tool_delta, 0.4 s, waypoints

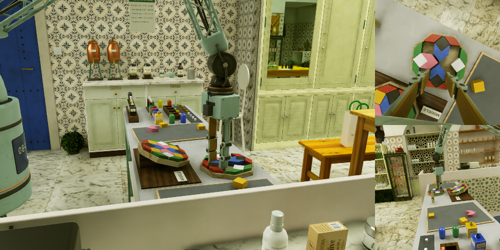R 113 411 1005, 0 100 0, 51 0 -86, 54. Camera 1204, 0 27 96, 100 -1 0

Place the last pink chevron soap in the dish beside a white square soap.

R498464450500500500510
